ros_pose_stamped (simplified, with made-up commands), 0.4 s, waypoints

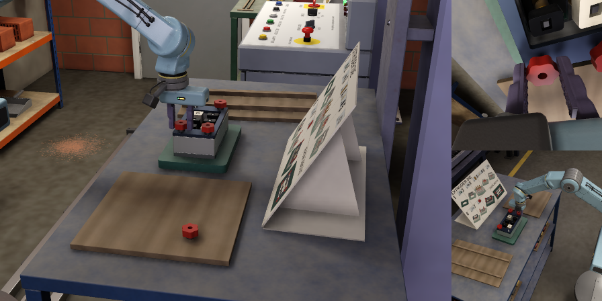R 694 41 98, 0 0 -100, 100 -7 0, 31. Base. Camera 1025 -1158 615, -16 89 -43, 98 18 0
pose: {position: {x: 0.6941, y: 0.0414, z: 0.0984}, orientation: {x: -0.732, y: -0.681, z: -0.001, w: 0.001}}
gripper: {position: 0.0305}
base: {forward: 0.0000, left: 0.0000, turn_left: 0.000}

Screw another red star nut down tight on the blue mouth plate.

pose: {position: {x: 0.7004, y: 0.0522, z: 0.0973}, orientation: {x: -0.954, y: -0.300, z: -0.002, w: 0.000}}
gripper: {position: 0.0000}
base: {forward: 0.0000, left: 0.0001, turn_left: 0.000}
